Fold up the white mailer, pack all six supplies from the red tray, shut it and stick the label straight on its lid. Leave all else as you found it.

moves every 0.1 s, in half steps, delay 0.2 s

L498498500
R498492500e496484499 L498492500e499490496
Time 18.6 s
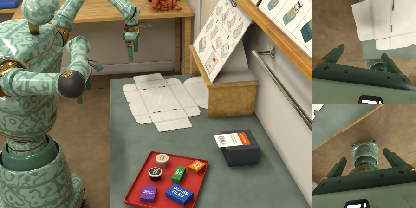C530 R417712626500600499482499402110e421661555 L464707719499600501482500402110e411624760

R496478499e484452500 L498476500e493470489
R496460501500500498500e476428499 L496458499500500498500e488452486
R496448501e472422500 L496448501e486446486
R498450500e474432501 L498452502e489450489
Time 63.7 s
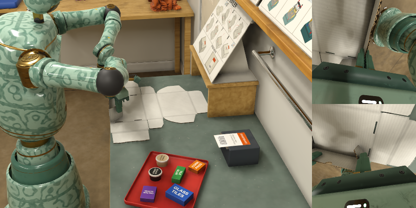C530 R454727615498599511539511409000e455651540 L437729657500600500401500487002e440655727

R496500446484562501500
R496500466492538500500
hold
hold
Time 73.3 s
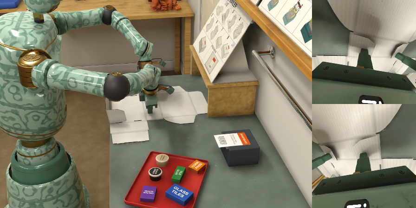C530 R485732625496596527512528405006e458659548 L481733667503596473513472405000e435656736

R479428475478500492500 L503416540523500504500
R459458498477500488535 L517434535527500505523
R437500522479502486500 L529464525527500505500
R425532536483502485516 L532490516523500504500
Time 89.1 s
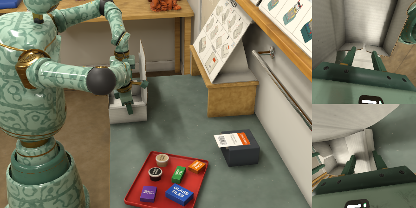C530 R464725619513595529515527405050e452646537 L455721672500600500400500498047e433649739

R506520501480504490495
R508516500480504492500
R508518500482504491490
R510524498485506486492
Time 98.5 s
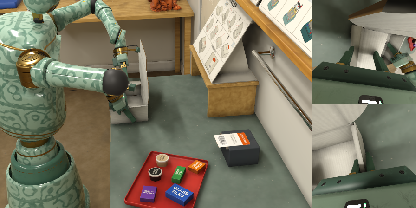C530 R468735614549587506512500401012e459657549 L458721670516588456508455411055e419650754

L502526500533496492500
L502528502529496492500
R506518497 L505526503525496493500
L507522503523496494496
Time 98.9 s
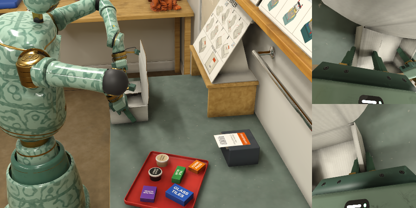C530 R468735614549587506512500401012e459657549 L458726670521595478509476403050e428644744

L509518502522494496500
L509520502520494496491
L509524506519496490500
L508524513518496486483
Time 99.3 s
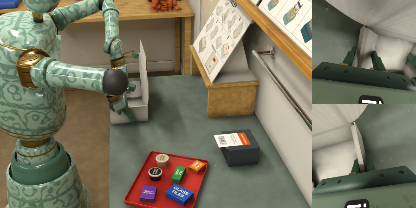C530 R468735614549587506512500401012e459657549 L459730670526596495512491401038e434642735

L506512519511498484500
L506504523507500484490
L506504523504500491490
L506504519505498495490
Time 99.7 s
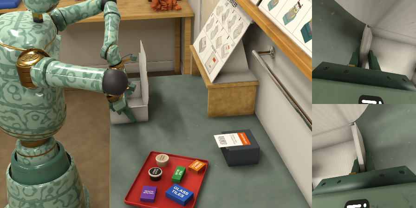C530 R468735614549587506512500401012e459657549 L460732672536593503513498401024e436643732

L505502517507498484500
L509500517507500474494e504516497
L507506513506500480500e503528506
L506514509504498491494e501534508
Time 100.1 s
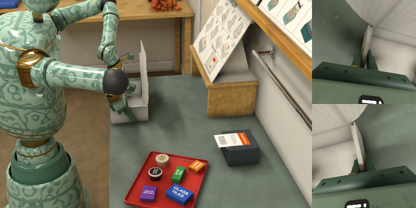C530 R468735614549587505511500401012e459657550 L461732674545589505513498401013e436644732

L504516509e500530508
L504520509e498528511
L504524509e496532513
L504530509e496536513
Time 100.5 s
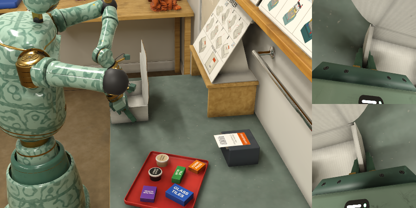C530 R468735614549587505511500401012e459657550 L461732674552585507513500401009e436649733

L502534510e498534511
L502534512
L502528512
L502526512
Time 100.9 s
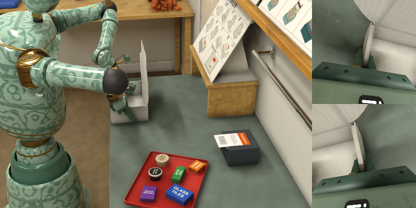C530 R468735614549587505511500401012e459657550 L461734674552585507513500401009e436653734

L502526512
L503526514500498502503
hold
L504522511
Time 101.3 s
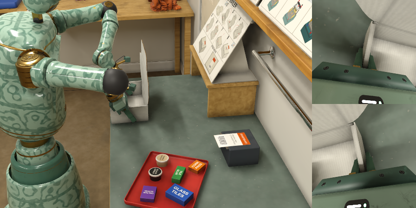C530 R468735614549587505511500401012e459657550 L461735674551586507513500401012e436653734

hold
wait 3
R507508497 L509512506
R508502499501496494495 L513504506499504496494
R510500500 L515502505
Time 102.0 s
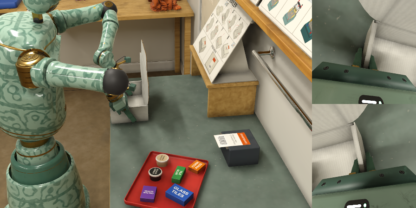C530 R468735614549587505511500401013e459657550 L461736675549587508514501401013e436653734

hold
R504502497503496495497
R501502496503496495497 L503502506501498496497
R501492496503498495497 L503494506
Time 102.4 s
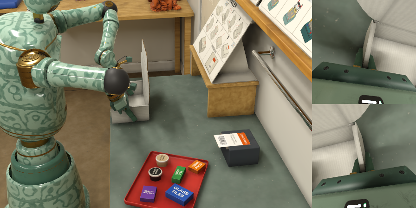C530 R469735615550587505512499401009e459656550 L462735675550587506512500401009e436653735

R502484498 L505484505
R509484502 L510486508
R518492509502496500500 L519494515
R534498518 L535502524
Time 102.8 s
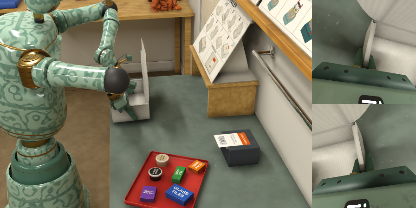C530 R470733615551586505512499401009e459655550 L463733675551586507512500401009e435651735

R550498525 L553502531
R561498531e505496517 L566500536e486498521
R570498536 L575498541e487496519
R574496539 L579498542e490498514
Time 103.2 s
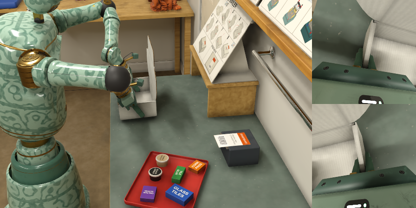C530 R480733620551586505512499401009e460654554 L474733680551586506512500401009e433651739

R574496539 L577500542e494502509
R566496534 L570498538e497502505
R555496530 L559498534500498498500e500504500
R539496521 L543498524
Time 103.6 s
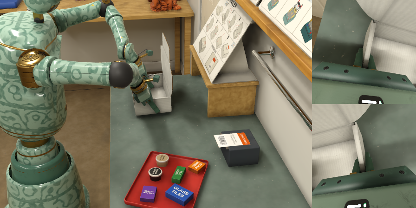C530 R497733628551586505512498401009e462655561 L490733688551586506512500401009e431651741

R525496514 L528498517
R511496506 L514498510
L505498505
hold
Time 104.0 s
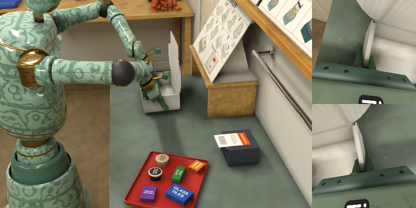C530 R503733631551586505512498401009e463656565 L496733692551586506512500401009e432652741

R496498501504498501500
hold
B499494500
B499483500
B498471500
B496461500
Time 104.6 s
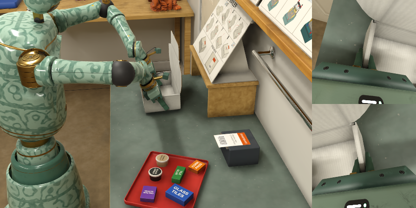C530 R503733630551586505512498401009e463656562 L496733690551586506512500401009e432652738

R497498496 B496453501
B496447501
B495443501
B495442501
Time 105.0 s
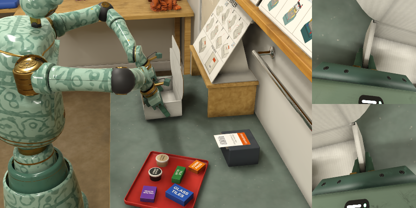C530 R504733612552586505512499401009e464656542 L497733672551586506512500401009e433652718

B495445500
B495450500
B496457501
B497466501
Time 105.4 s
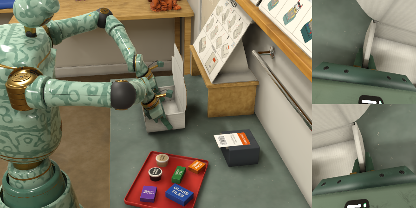C530 R506733587551586505512499401009e466656518 L498733648551586507512501401009e434652695

B498478500
B499490500
hold
hold
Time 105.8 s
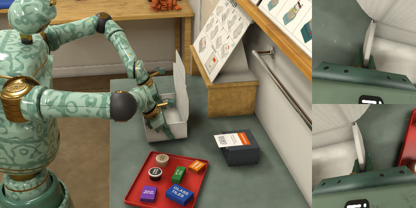C530 R506733575551586506512499401009e466656508 L499733635551586507512501401009e434652684

hold
hold
R498510500500500500500 L498510500500500500500
R498518500500500500519 L498518500500500500519
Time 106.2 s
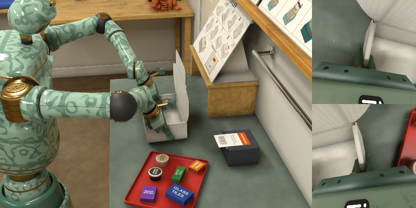C530 R506733575551586505512499401009e466656508 L499733635551586507512500401009e434652684

R500512500 L498514500
R500506498
L500504500
R502502498 L500502500
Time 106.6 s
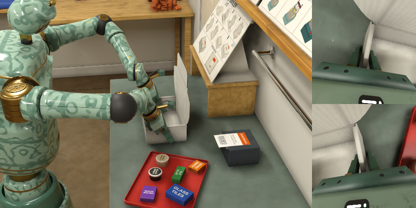C530 R506735575551586505512499401028e466658509 L499735635551586507512501401028e435653684

R504494497502498500500 L506494499
R503478495 L508480499498498500500
R495444497501498508500 L500448498498498509500
R481416495499498516504 L484420499499500516500
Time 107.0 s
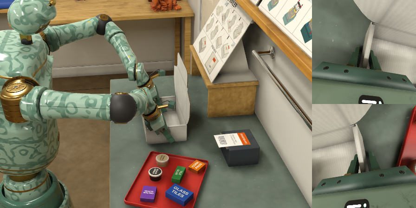C530 R507733575550586506513499401028e466657508 L500734635550586507513500401028e435652684

R472410481498502521500 L476410502497500519500
R469422463498504521507 L474414511498500521493
R470454438499508516500 L472428536498500521500
R468484414498512511507 L470440560498500521485
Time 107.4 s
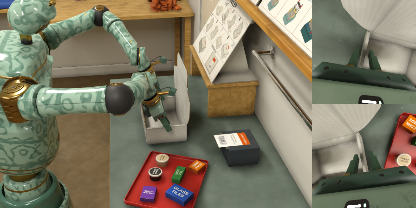C530 R502716571539592505512500401039e464645502 L496716637539592506513500401028e431641686

R466498403498514509500e469486422 L468448571497500519500
R466500401499514508507e463490419 L469452575497500519494e454478539
R467500398499514508500 L469452575497500519500e453480533
R467500398499516506507 L469452573497500519495e457486530
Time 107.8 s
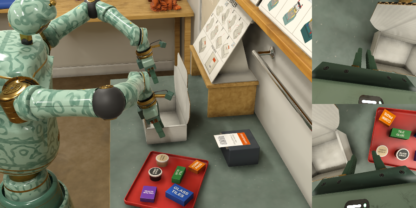C530 R494714552533594501502501400053e457642485 L490705651526597504514500401004e422635695

R465502399499516506500 L471460564499500516500e467492522
R466502403498514509504 L478470549498500513500e474490515
R472502416498512509500 L489484526
R478500435499510504500 L496494511
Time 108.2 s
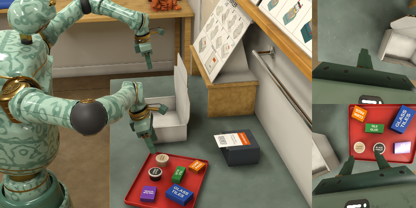C530 R487715531528596498492501400064e446643467 L484696664515599502513500401000e414633700

R487500464498506502500 L498498502
hold
hold
R498500500
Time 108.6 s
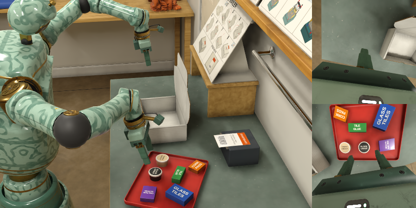C530 R484715522526597497487500401064e440644461 L484696665514599502514500401000e413633700

R498502498
R504522497
R508546499
R512566500
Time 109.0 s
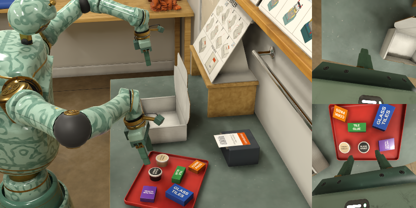C530 R484717522526597496487500401064e440645462 L484696665514599502514500401000e413633700

R514576499
R512566500502500500500
R508546499
R506526499
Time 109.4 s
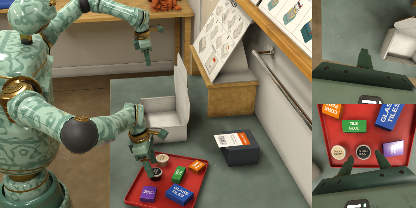C530 R487732522525597496487500401064e444652464 L484696665514599502514500401000e413633700

R502512500
hold
hold
R500498500500500500471
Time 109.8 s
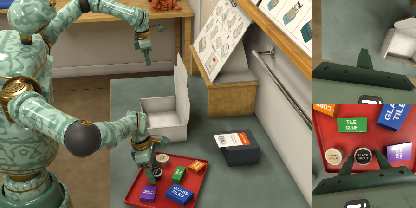C530 R488735522525597497487500401064e445654464 L484696665514599502514500401000e413633700

hold
hold
hold
hold
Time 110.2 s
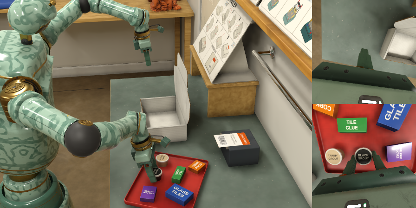C530 R488735522525597497487500401045e445654465 L484696665514599502514500401000e413633700

hold
hold
hold
R498498498
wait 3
R498472500
R501446504
R507434527500496500500e511462516
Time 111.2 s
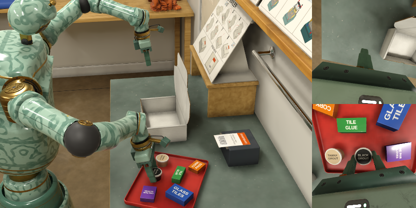C530 R488735521525597497487500401045e444653464 L484696665514599502514500401000e413633700

R514434552500494500500
R522450577500492500500
R525466593500490500500
R526474599500488500500
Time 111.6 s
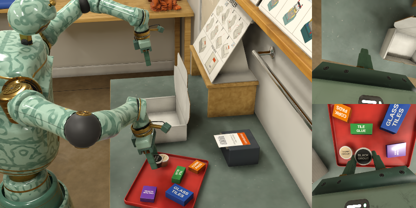C530 R490721529526597498490500401045e449645471 L484696665514599502514500401000e413633700

R528476597500488500500
R528480597502490500500
R526482599502490500500
R526484599502488500500
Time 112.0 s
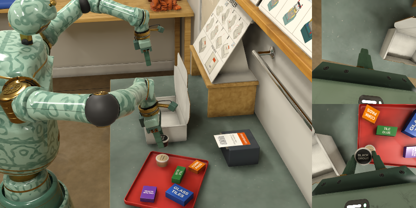C530 R497716550525597499498499400045e459642489 L484696665514599502514500401000e413633700

R528488599502488498500
R528494599502488498500
R528500597502488500500
R524518587502490500500
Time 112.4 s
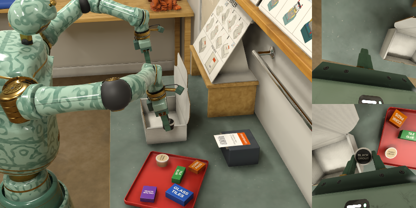C530 R504713571525597501506500400045e465643509 L484696665514599502514500401000e413633700

R521540569502492498500
R513568540
R504586513
R500580500
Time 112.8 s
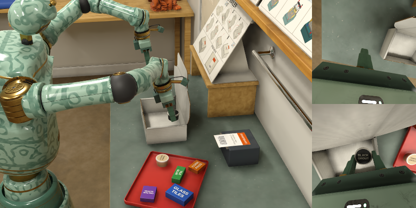C530 R509719589525597503513500401045e467651524 L484696666514599502514500401000e413633700

R499560496
R499534496
R500514498
R500504498e498496502
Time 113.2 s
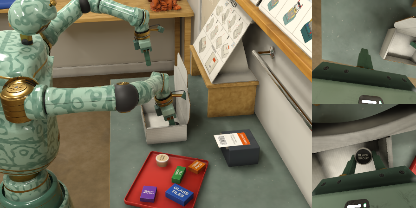C530 R509734589526597503513500401045e467659525 L484696665514599502514500401000e413633700

hold
hold
hold
R500498498500500500511
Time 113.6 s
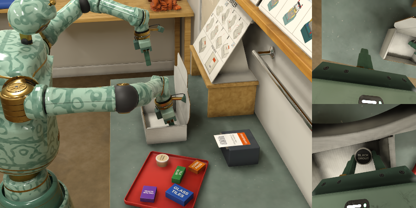C530 R509735589526597504513500401045e467659526 L484696666514599502514500401000e413632700

hold
hold
R498500500
R498492500
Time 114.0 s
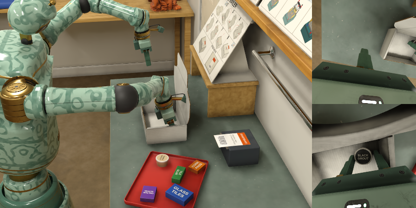C530 R509735589526597504513500401056e467659525 L484696665514599502514500401000e413632700

R498454500
R499414496
R495404485500504500500
R490414465500508500503
R480448437498514502500
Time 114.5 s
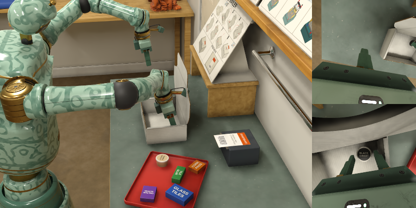C530 R509723588526596504513500401056e467650522 L484696666514599502514500401000e413632700

R475480409498520502500
R475498395500524500500
R478500392500526500500e480476412
R486500391498526502500
